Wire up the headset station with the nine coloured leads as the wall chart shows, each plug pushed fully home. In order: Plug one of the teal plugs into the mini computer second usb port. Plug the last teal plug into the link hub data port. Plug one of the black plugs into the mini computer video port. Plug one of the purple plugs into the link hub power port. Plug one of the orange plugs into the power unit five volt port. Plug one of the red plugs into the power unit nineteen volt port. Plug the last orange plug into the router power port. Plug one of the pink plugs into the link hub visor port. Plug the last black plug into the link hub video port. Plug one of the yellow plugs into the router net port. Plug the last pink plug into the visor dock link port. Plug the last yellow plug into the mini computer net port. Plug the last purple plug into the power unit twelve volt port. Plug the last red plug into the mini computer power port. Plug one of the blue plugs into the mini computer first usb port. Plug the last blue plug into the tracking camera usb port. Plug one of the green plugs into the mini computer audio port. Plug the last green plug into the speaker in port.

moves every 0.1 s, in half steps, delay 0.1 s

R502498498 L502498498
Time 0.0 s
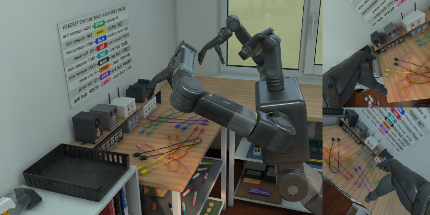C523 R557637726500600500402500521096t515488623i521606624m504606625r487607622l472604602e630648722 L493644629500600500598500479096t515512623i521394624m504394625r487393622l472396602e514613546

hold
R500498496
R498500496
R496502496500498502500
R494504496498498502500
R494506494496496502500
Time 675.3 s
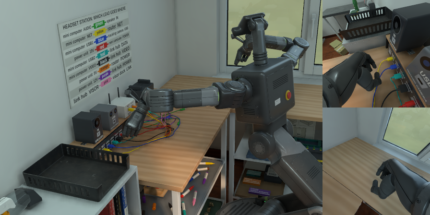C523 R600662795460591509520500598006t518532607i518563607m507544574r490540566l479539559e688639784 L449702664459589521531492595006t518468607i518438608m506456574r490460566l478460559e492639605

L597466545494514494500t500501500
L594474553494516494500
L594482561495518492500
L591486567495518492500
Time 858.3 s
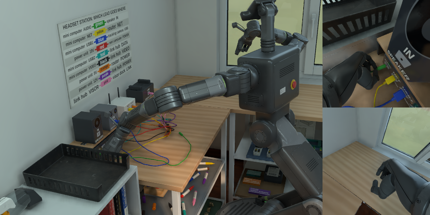C523 R601647795460591509520499598006t518532607i518563607m507544574r490540566l479539559e685633785 L422722643471584546551473582000t516457606i518443610m506454562r490457556l478458551e497636596

L489490515500502500500
hold
L487490517
L485490517504502504500t507474477
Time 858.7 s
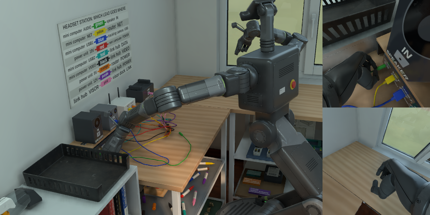C523 R600647795460591509520499598006t518532607i518563607m507544574r490540566l479539559e685633785 L422722644472585545551473582000t516457605i518442610m506454562r490457556l478458551e497636596

L483492519
L481492519504502504500
hold
hold
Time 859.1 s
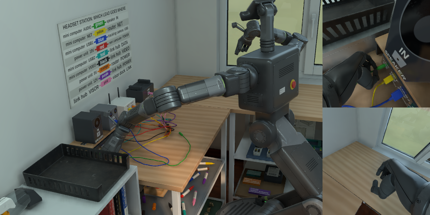C523 R600647795460591509520499598006t518532607i518563607m507544574r490540566l479539559e685632785 L421722645471584546551473582000t516457605i518442610m506454562r490457556l478458551e497636597

L485492513
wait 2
L496496506
L504498500500500500500t506475478i508532472m500500501
L504500498t505482486i507527479m500501503r500501502l500501501
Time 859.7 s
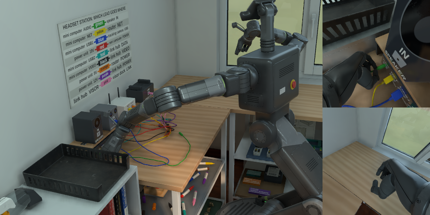C523 R600647795460591509520499598006t518532607i518563607m507544574r490540566l479539559e685632785 L421722645470584546551473582000t516457605i518442610m506454562r490457556l478458551e497636597

L504498500t502498496i502510492m500502507r500501504l501501503
Lt501511500i500496497m500501507r500503507l501503506
Lt500513501i500493498r500502508l501502507
Lt499513502i499492499m500500502
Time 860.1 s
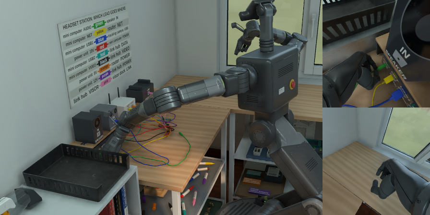C523 R600647795460591509520499598006t518532607i518563607m507544574r490540566l479539559e685632785 L421722645471584546550473582000t518462605i518442607m506456569r490459561l478461555e497636596

Lt499506501i499495500m500500502r500500502
Lt500501500i500499500m500501504r500500501l500500501
Lm500500504r500500501
L504490498m500500502
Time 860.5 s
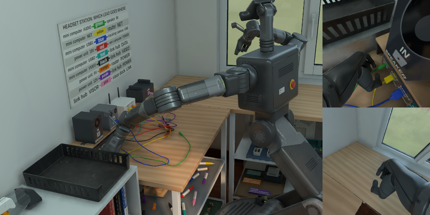C523 R600647795460591509520499598006t518532607i518563607m507544574r490540566l479539559e685632785 L421722645471584546551473582010t517471606i518435607m506456571r490460565l478461559e497636596

L508478497m500500501
L517462493
L527454488t500499500i500502500
L545452485t500497499i500503499r500500499
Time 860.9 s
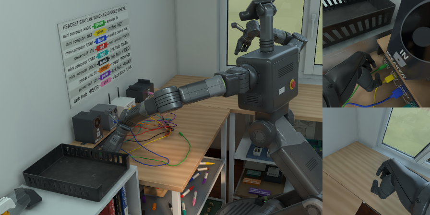C523 R600647795460591509520499598006t518532607i518563607m507544574r490540566l479539559e685632785 L424717644470584546550473582009t518470606i518436607m506457574r490460566l478461559e500634591

L559456482t500499500i500501500r501500500
L578454482498504500500t500496499i500504499m500500499r500500499l501500499
L592452483496508498500t500500501i500500501m500499500r500500501l501500500
L601452493492512497500
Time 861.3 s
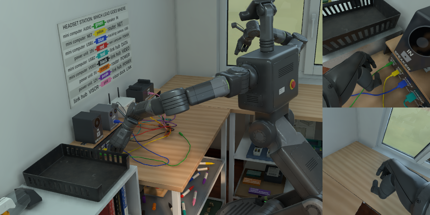C523 R600647795460591509520499598006t518532607i518563607m507544574r490540566l479539559e685632785 L436708640471584546552474581004t518467606i518439607m506457574r490460565l479461559e508633578

L604458506490516497500m500500501
L603464522488520497500t500501500i500499500
L602474536486524495500
L601484548482526495500
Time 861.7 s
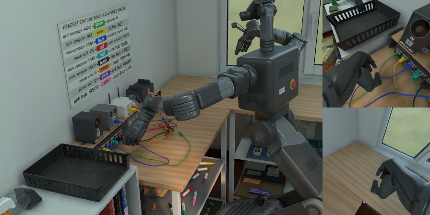C523 R600647795460591509520499598006t518532607i518563607m507544574r490540566l479539559e685632785 L454701641476587543559477578006t518468607i518438608m506456574r490460566l479461559e514633572

L596492557482526497500
L593498565482526497500
L589502567482526499500e447492560
L587508571482526499500e440490582
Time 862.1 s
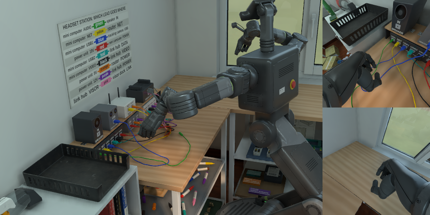C523 R600647795460591509520499598006t518532607i518563607m507544574r490540566l479539559e685633785 L476699652486593535572485568006t518468606i518437608m506457574r490460566l479461559e507633579

L581512574482526499500e434486601
L581522576482524499500
L577524576484522501500
L576532578484520501500
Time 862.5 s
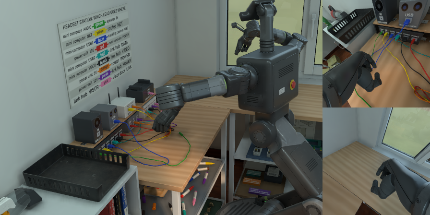C523 R600647795460591509520499598006t518532607i518563607m507544574r490540566l479539559e685633785 L491702665491596526582492557006t518468606i518437608m506457574r490460566l479461559e498631595

L572534578486520501500
L570538579488518501500
L566540577490514501500e493530644
L561540573
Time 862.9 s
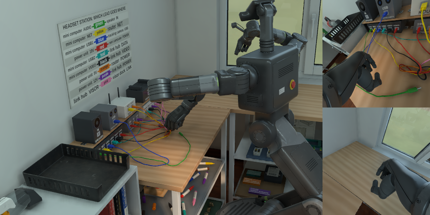C523 R600647795460591509520499598006t518532607i518563607m507544574r490540566l479539559e685633785 L507710682493598517589499545006t518468606i518437608m506457574r490460566l479461559e490637632

L552534560498504500500
L541526547e514516579
L530520534e513498565
L515510517e509492539
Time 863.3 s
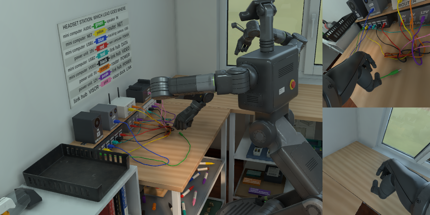C523 R600647795460591509520500598006t518532607i518563607m507544574r490540566l479539559e685633785 L516716693493599515591500542006t518468606i518437608m506457574r490460566l479461559e491641647

L506504506
hold
hold
hold
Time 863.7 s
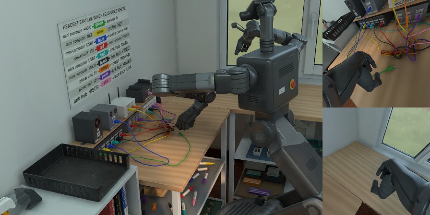C523 R600647795460591509520500598006t518532607i518563607m507544574r490540566l479539559e685633785 L518718696493599515591500542006t518468606i518437608m506457574r490460566l479461559e493640652

hold
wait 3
L498498496
hold
hold
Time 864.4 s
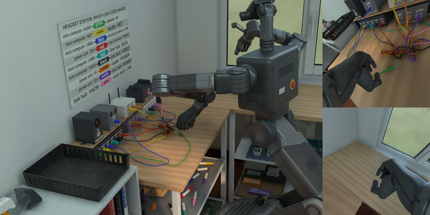C523 R600647795460591509520500598006t518532607i518563607m507544574r490540566l479539559e685633785 L518717695493599515591500542006t518468606i518437608m506457574r490460566l479461559e493640651

hold
L494510506500502500500
L487522511
L485536513500506500500
L485540511500506500500
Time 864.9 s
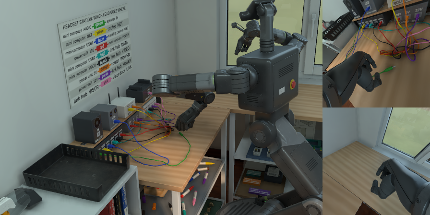C523 R600647795460591509520500598006t518532607i518563607m507544574r490540566l479539559e685633785 L516720697493599515591500541006t518468606i518437608m506457574r490460566l479461559e493641652

L491536507500506500500
L494526504
L496522504
L498522502
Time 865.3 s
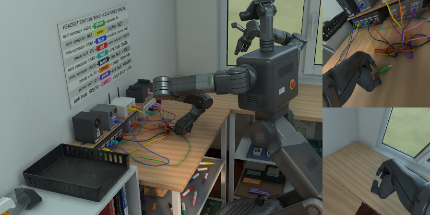C523 R600647795460591509520500598006t518532607i518563607m507544574r490540566l479539559e685633785 L515727699493599515592500538006t518468606i518437608m506457574r490460566l479461559e493644653

L500516502
L498508500
hold
hold
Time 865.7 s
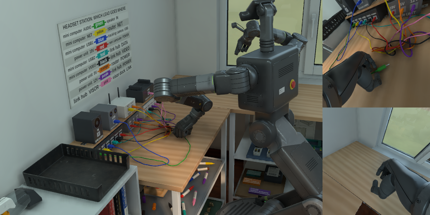C523 R600647795460591509520500598006t518532607i518563607m507544574r490540566l479539559e685633785 L514730699493599515592500538006t518468606i518437608m506457574r490460566l479461559e494646653

L500500498t500497500i500503500
Lt500495500i500505500
hold
Li501505500
Li501505500
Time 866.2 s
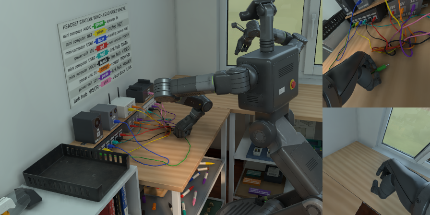C523 R600647795460591509520500598006t518532607i518563607m507544574r490540566l479539559e685633785 L514730699493599515592500538000t518464606i518442608m507457574r490460566l479461559e494646653

Lt500499500i501505500
Lt500498500i499500500
Lt501492495i502509494m500500498r500500498l500500499
Lt503480486i505520485m500500497r500500497l500500498
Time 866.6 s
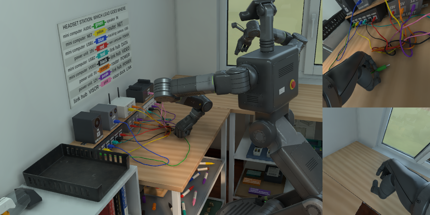C523 R600647795460591509520500598006t518532607i518563607m507544574r490540566l479539559e685633785 L514730699493599515592500538000t518463606i519445608m507457574r490460566l479461559e494646653

Lt504473478i506526477m500500497l501500497
Lt504476483i504522483m500500497r500500497
Lt504480487i504519487m500500497r500500497l501499497
Lt503484490i503516490m500500497r500500497
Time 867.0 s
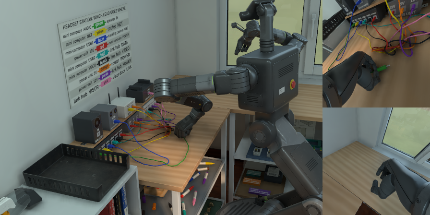C523 R600647795460591509520500598006t518532607i518563607m507544574r490540566l479539559e685633785 L514730699493599515592500538000t517461605i519448606m507457571r490460563l479461556e494646653

Lt503487492i503513492m500500497r500500497l500500498
Lm500500497r500500497l500500498
hold
L500496498t502490495i502510495m500500497r500499498l500499498
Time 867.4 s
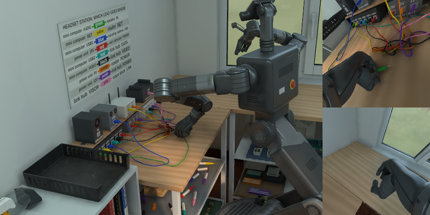C523 R600647795460591509520500598006t518532607i518563607m507544574r490540566l479539559e685633785 L514730699493599515592500538000t517462606i519448607m507456567r490460559l479461553e494646653

L500492498t501493497i501507497m500499498l500499499
L498482498t501494497i501506497m500499500r499498500l500499500
L498472498
L495464490t502492496i502507496m500500502r500499501l500500502
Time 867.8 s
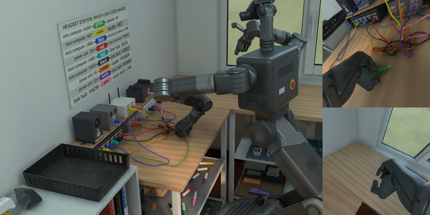C523 R600647795460591509520500598006t518532607i518563607m507544574r490540566l479539559e685633785 L514728699493599515592500538000t517463607i519448608m507456565r490459558l479459552e493644653

L486462475t502491495i502508495r500500501
L475456454502496500500i501509495
L465448437504492498500
L457442427506486496500t502494497i497505497
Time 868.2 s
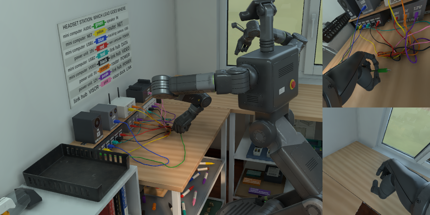C523 R600647795460591508520500598006t518532607i518563607m507544574r490540566l479539559e685633785 L512722695493599516592500539000t517462606i524449608m507456567r490458559l478460554e492640647

L452440422508480495500t502495498i497503498m500500501r500500501
L448442420510476495500
L442446417510474495500m500501502r500501502l501501502e514464361
L436452417512472497500e527470358
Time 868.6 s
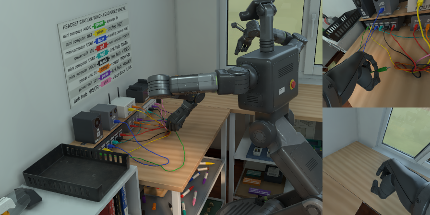C523 R600647795460591509520500598006t518532607i518563607m507544574r490540566l479539559e685633785 L501709678494598521585494552000t517463607i520448608m507456567r490458560l478460554e491630616

L432460421512470497500i500506497
L428466422514468497500t501493496i500506496
L423470426514468497500
L417476428514468499500t502492496i501507496m500499499r500499499l500499499
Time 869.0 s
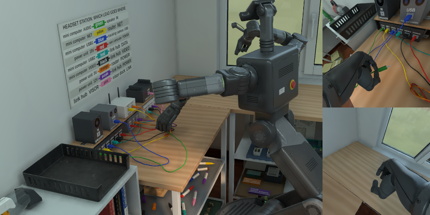C523 R600647795460591509520499598006t518532607i518563607m507544574r490540566l479539559e685633785 L488701663491595529573486567000t517463607i519448608m507457569r490459562l479461556e500629590

L413480431514468499500i502508495
L408486439512468501500t502491495i502509495r500499498l500499498
L402490447512470501500
L397496456512474501500
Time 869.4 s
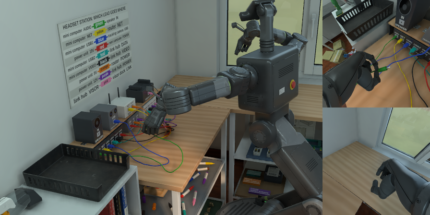C523 R600647795460591509520499598006t518532607i518563607m507544574r490540566l479539559e685633785 L470697650485592535557479580000t517463607i520448608m507456568r490458560l478460554e508632578

L394502466512476501500t502490495i502509494m500500499r500500499
L391508480508480503500t502489494i502510493
L388512494506484502500t502488494
L396514502t502488493i502511492e464484547
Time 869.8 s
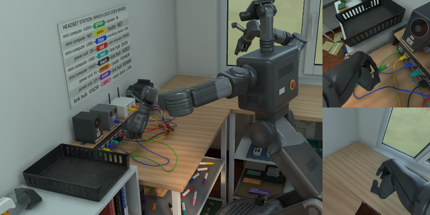C523 R600647795460591509520499598006t518532607i518563607m507544574r490540566l479539559e685633785 L451698644480590539545473585000t517462607i519448608m507456567r490458559l478459554e508632579

L405514507502496502500t503487493i502512492m500500501r500500501e466484552
L423512510t503487492l500500501
L443512510t503486492i503513491
L465506507t503485491
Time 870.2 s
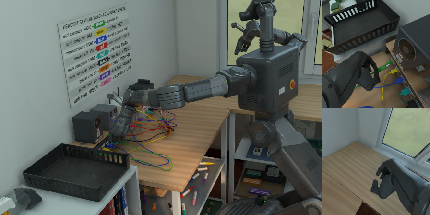C523 R600647795460591509520499598006t518532607i518563607m507544574r490540566l479539559e685633785 L431702645477589540541472587000t516462607i519448608m507456568r490458560l478459554e500629591

L484500503i503514490
L496498502t503484491
Lm500500498r500500498l501500498
Lm500500497
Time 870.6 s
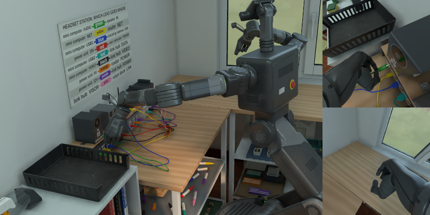C523 R600647795460591509520499598006t518532607i518563607m507544574r490540566l479539559e685633785 L427702645477589539542472587000t516462607i519448608m507456568r490458560l478459555e499629592

Lt503484490i503515489r500499497l500499498
Lm500500497l500499498
hold
hold
Lm500499499r499499499
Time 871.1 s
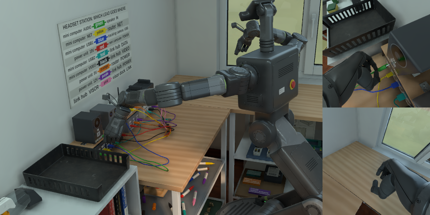C523 R600647795460591509520499598006t518532607i518563607m507544574r490540566l479539559e685633785 L427702645477589539542472587000t517462607i519448608m507455563r490457557l478459551e499629592

L502498500
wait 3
L500496504500498500500
L498494506500496500500
L496494506
L496496504
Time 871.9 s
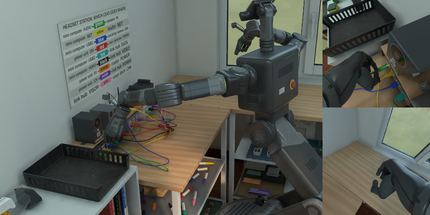C523 R600647795460591509520499598006t518532607i518563607m507544574r490540566l479539559e685633785 L427702646476589539540472587000t517462607i519448608m507455563r489457556l478458551e498629593

L498498502
hold
L500498500
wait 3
L498498500
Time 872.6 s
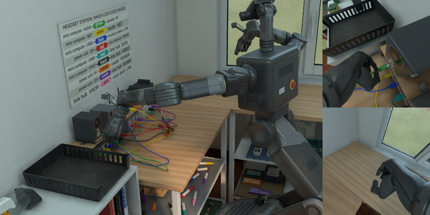C523 R600647795460591509520499598006t518532607i518563607m507544574r490540566l479539559e685633785 L426702646476589539540472587000t517462607i519448608m507455563r489457556l478458551e498629594

L496498500
L496498500
hold
L498496502
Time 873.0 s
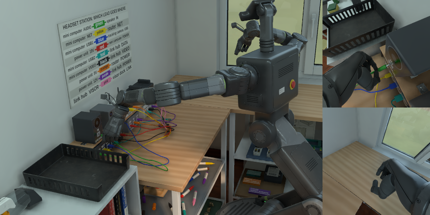C523 R600647795460591509520499598006t518532607i518563607m507544574r490540566l479539559e685633785 L425702646476589539540472587000t517462607i519448608m507455563r489457556l478458551e498629594

hold
L498496502
L500496502
L500496502
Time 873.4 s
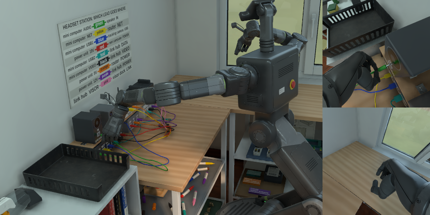C523 R600647795460591509520499598006t518532607i518563607m507544574r490540566l479539559e685633785 L425701646476589539540472587000t516462607i519448608m507455563r489457556l478458551e498629595

hold
hold
L498498502t504480487i504519486
L498500502t505477484i505521483
L498498502t505475481i506523480
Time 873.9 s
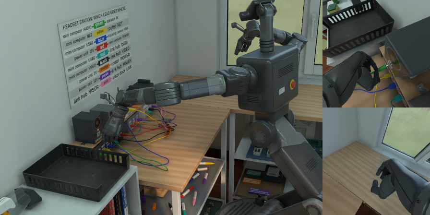C523 R600647795460591509520499598006t518532607i518563607m507544574r490540566l479539559e685633785 L425701646476589539540472587000t516462607i519448609m507455563r489457556l478458551e498629595

L498494502t506472478i507525477
L498490502t506470475i507527474
L498486502r500500499
L496482502
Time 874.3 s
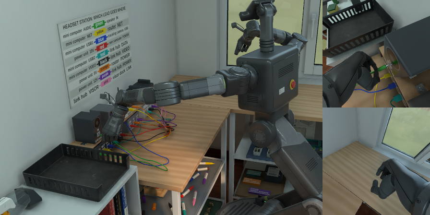C523 R600647795460591509520499598006t518532607i518563607m507544574r490540566l479539559e685633785 L425701647477589539540472587000t516461607i519448609m507455563r489457556l478458551e498629595

L494480502t507471474i508528472
L494480504502502502500
L494480504502502504500
hold
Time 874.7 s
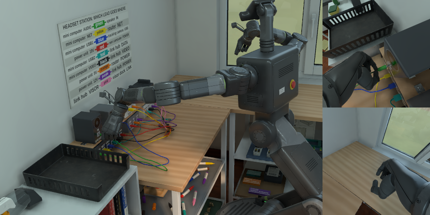C523 R600647795460591509520499598006t518532607i518563607m507544574r490540566l479539559e685633785 L425699646477589539540472587000t516460607i519446609m507455563r490457556l478458551e498628595

hold
hold
hold
hold
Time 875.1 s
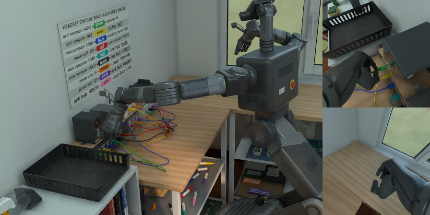C523 R600647795460591509520499598006t518532607i518563607m507544574r490540566l479539559e685633785 L424698647476589539541473587000t516460607i519446609m507455563r490457556l478458551e498628595

hold
hold
hold
hold
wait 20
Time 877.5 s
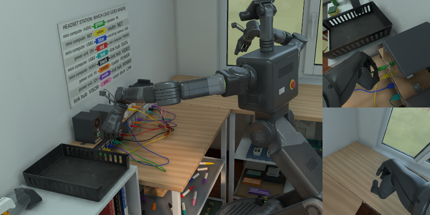C523 R600647795460591509520499598006t518532607i518563607m507544574r490540566l479539559e685633785 L424698647476589539541472587000t516460607i519445609m507455563r490457556l478458551e498628595

hold
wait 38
L496492504502500504500
L496490506504500506500
L493490508505502508500
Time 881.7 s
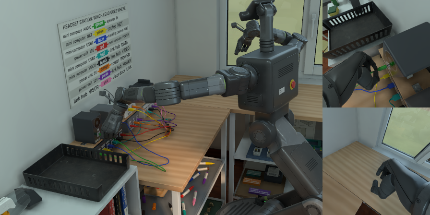C523 R600647795460591509520499598006t518532607i518563607m507544574r490540566l479539559e685633785 L424698647476589539541473587000t516459607i518445610m507455563r490457556l478458551e498628594

L489490511505502510500
L487492513505502510500
L485492515505502510500
L483492515
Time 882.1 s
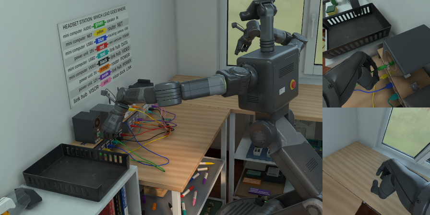C523 R600647795460591509520499598006t518532607i518563607m507544574r490540566l479539559e685633785 L424697648472586542543472586000t516458606i518444610m507455563r490457556l478458551e498629593

L481492515503500508500
L485494513
Lt507474477
L485492511502502502500
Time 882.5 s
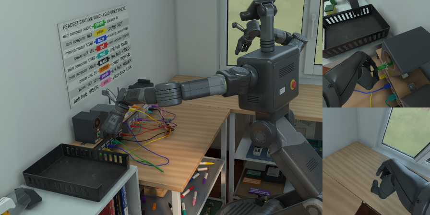C523 R600647795460591509520499598006t518532607i518563607m507544574r490540566l479539559e685633785 L423697649469585543544473586000t516458606i518443610m507455563r490457556l478458551e498629594

hold
hold
L496494504500500502500
L504498498500500500500i508530473
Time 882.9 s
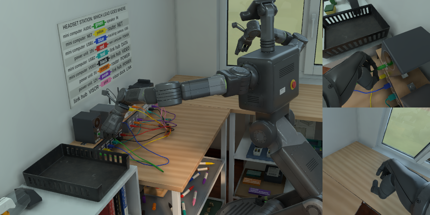C523 R600647795460591509520499598006t518532607i518563607m507544574r490540566l479539559e685633785 L423697649469585543544473586000t516457606i518443610m507455563r490457556l478458551e498629594

L506498498t505482485i506525480m500501503r500501502l500500501
Lt502498496i502508493m500502507r500501504l500501503
Lt501510502i499495498m499501507r500502508l501502507
Lt501513503i499492499r500501505l501502506
